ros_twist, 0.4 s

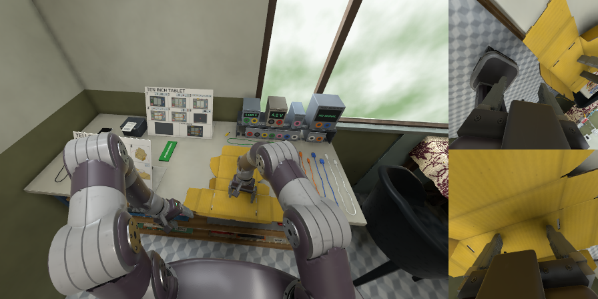R 465 -29 16, -10 2 -99, -18 -98 0, 94. L 313 207 61, 13 -42 -90, 44 -79 43, 68. Base. Camera 21 9 794, 69 7 -72, 10 -100 0

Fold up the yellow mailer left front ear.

right_twist: {linear: {x: 0.000, y: 0.000, z: 0.000}, angular: {x: 0.00, y: 0.00, z: 0.00}}
right_gripper: {position: 0.094}
left_twist: {linear: {x: -0.001, y: -0.017, z: -0.015}, angular: {x: 0.07, y: -0.09, z: -0.66}}
left_gripper: {position: 0.068}
cmd_vel: {linear: {x: 0.000, y: 0.000}, angular: {z: 0.000}}
